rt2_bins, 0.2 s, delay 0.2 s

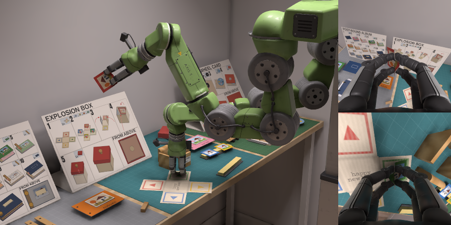R 513 83 31, 12 -19 -97, 52 -82 22, 0, tips 18 -5 146, 18 6 146, -18 6 146, -18 -6 146. L 585 337 441, 80 19 -57, 23 -97 0, 0, tips 19 6 146, 18 -6 145, -18 -5 145, -18 6 146. Base. Camera -547 1414 833, 60 -73 -32, -77 -63 -1

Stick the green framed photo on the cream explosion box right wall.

0 128 128 128 128 128 128 254 128 128 128 128 128 128 128 128 128 128 128 128 128 128 128 128 128 128 255 128 128 128 128 128 128 128 128 128 128 128 128 128 128 128
